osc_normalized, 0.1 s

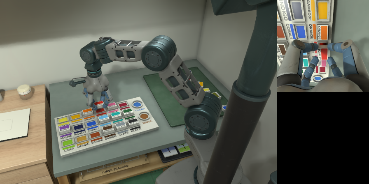R 578 270 66, 0 0 -100, 69 -72 0, 43, tips 0 -30 156, 31 0 157, 0 32 157, -30 0 157. Base. Camera -250 427 774, 72 -31 -62, -39 -92 0

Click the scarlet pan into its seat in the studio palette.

[0.000, -0.001, -0.022, 0.000, 0.000, 0.000, 0.64, 0.000, 0.000, 0.000, 0.000, 0.000, 0.000, 0.000, 0.000, 0.000, 0.000, 0.000, 0.000, 0.000, 0.000, 0.000]
